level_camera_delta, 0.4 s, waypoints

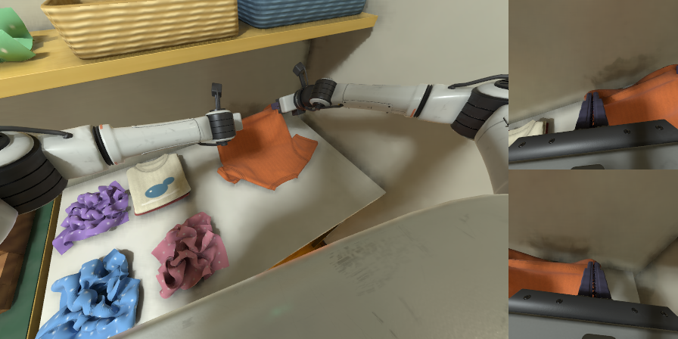R 86 385 627, -39 58 72, 88 0 48, 3. L -135 385 508, -23 58 78, 96 0 29, 3. Base. Head -20 52. Camera 1311, 0 79 61, 100 0 0

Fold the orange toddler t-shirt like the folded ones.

R510537483496500499499 L509538484496500499497
